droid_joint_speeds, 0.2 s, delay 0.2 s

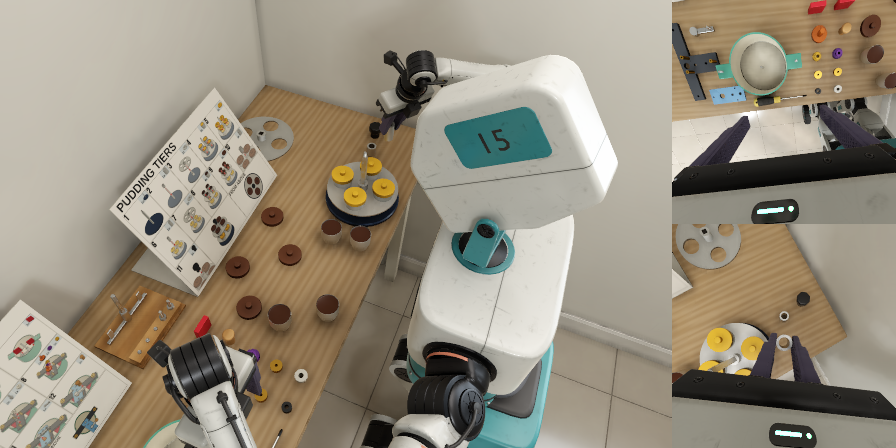R joints 114 94 -96 125 -100 99 -114, 370 -472 162, 27 -22 -94, -62 -78 0, 26. L joints 130 75 -98 110 112 -115 40, 346 379 262, 0 0 -100, 0 -100 0, 128. Torso joints 299. Base. Camera 110 541 1123, 22 -55 -80, -92 -38 1

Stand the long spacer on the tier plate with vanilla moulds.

[0.30, -0.58, 0.02, 0.01, 0.40, 0.22, 0.52, 1.00, -0.01, 0.01, 0.00, 0.01, -0.01, 0.01, 0.00, 0.00, 0.005, 0.000, 0.000, 0.00]
